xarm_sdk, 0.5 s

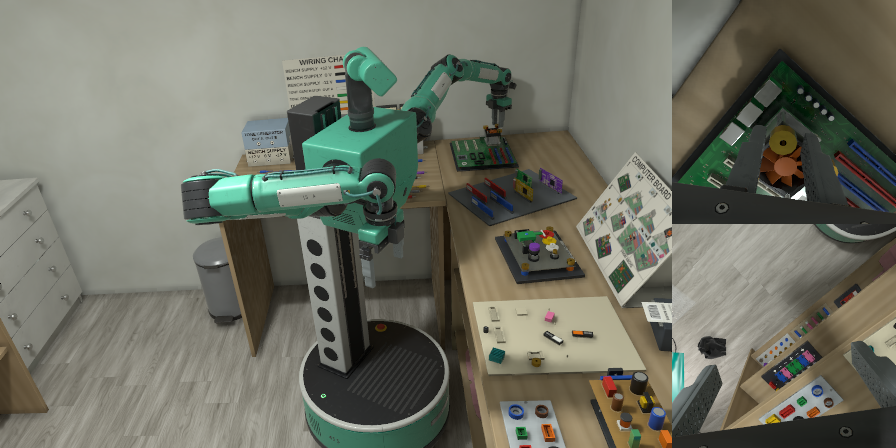R 383 -453 359, 0 0 -100, 0 100 0, 110. L 97 984 104, -1 -1 -100, 88 -47 0, 30. Base. Camera 935 -1310 1085, -53 68 -51, 82 56 -11
right.set_servo_cartesian([382.5, -452.6, 358.7, -180.0, -0.1, 179.9])
right.set_gripper_position(850)
left.set_servo_cartesian([96.7, 984.1, 104.1, -179.9, 0.6, 61.7])
left.set_gripper_position(235)
base.move(0.0, 0.0, 0.0)

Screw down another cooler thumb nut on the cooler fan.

right.set_servo_cartesian([382.5, -452.6, 358.7, -180.1, -0.1, 179.9])
left.set_servo_cartesian([97.7, 983.9, 103.1, -180.2, 0.5, -0.6])
left.set_gripper_position(131)
base.move(0.1, -0.1, 0.0)
